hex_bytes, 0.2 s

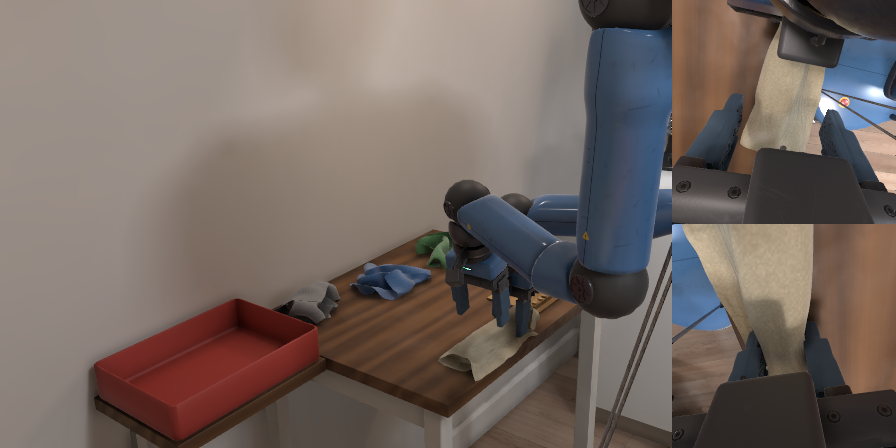R 295 686 1337, 0 100 0, -74 0 67, 36. L 229 618 1265, 15 97 17, 74 0 -67, 72. Base. Camera 702, -2 33 94, 100 5 0

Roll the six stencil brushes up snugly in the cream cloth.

800800800800800800A167F67D48B6800800800444800800800
